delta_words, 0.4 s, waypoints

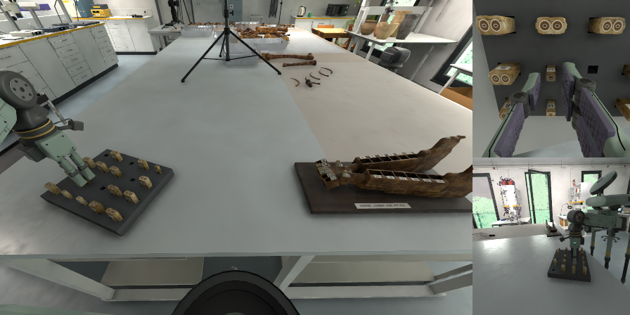R -453 380 332, -1 100 0, 94 1 -35, 26. Base. Head -1 43. Camera 451, 0 68 73, 100 0 0

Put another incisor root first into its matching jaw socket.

R down 15 tipaway 0
